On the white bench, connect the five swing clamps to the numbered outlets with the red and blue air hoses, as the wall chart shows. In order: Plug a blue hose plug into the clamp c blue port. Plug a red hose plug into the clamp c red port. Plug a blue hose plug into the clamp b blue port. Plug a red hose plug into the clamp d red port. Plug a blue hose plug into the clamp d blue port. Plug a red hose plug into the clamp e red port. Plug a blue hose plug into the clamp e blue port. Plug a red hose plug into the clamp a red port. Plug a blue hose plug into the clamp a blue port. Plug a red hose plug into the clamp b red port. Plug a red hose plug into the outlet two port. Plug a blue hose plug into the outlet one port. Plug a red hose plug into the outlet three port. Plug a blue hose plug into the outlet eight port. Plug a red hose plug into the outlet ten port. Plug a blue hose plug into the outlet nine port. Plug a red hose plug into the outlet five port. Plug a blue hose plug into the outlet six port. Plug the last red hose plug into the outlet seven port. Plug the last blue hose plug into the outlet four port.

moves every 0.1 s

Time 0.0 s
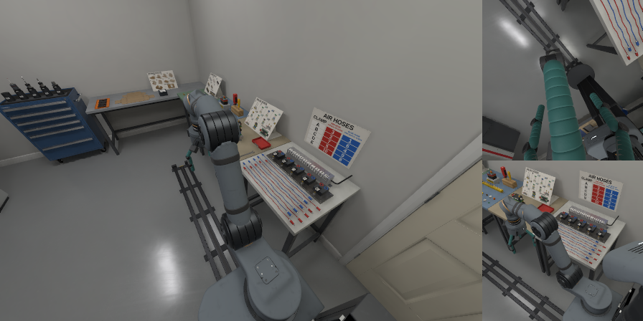C541 R462627391500600500586500551128e487550338 E469541

hold
B502500500
B509500500
B518500500
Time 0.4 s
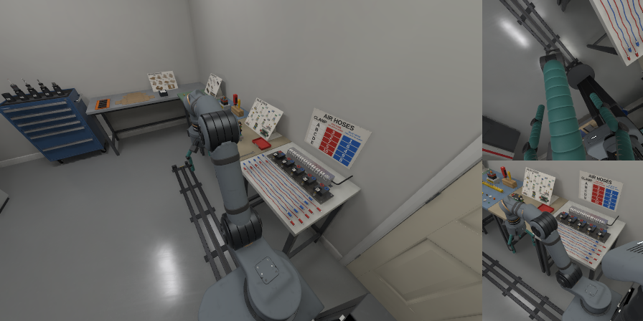C541 R462626392500600501586500551128e487550338 E469541

B527500500
B535500500
B542499500
B549499500
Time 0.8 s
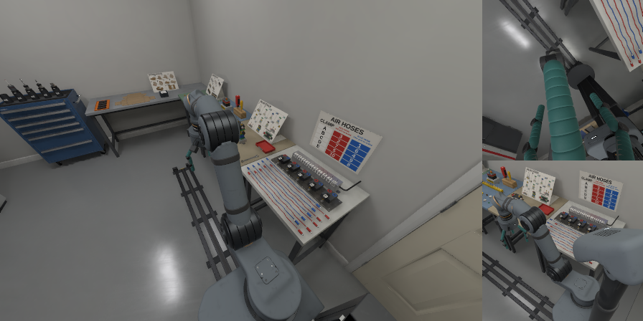C541 R462627391500600500586500551128e488549336 E469541

B555500499
B560500499
B564500500
B567500500
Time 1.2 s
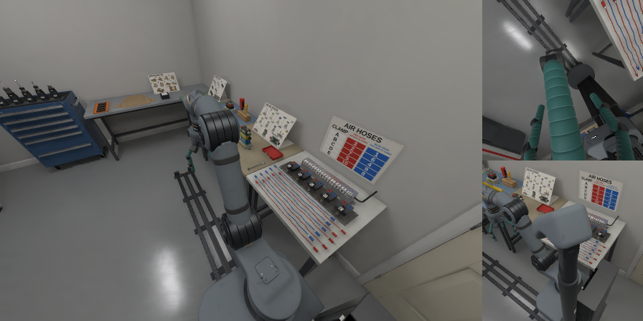C541 R462627391500600500586500551128e489550335 E469541

B569499500
B569499499
B569500499
B567500500
